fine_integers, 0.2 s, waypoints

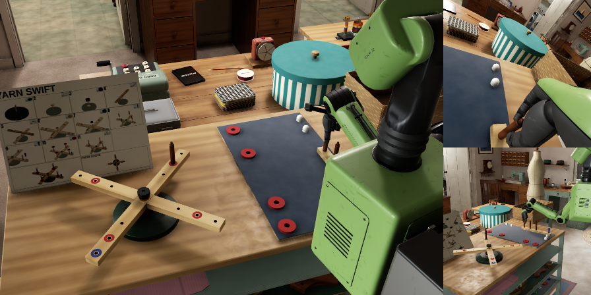R 594 -401 83, 0 0 -100, 71 -71 0, 9, tips 15 30 125, 15 64 126, 6 43 74, -10 40 66. Base. Camera -290 483 947, 69 -39 -60, -49 -87 1
59353,-40128,8287,29007,12021,4,896,1488,2993,12491,1494,6445,12578,603,4335,7402,-1008,4032,6591,0,0,0

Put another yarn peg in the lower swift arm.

59319,-40000,7837,29006,12035,39,224,1539,3364,12384,1546,6022,12466,601,4395,7414,-1010,4031,6601,0,0,-2
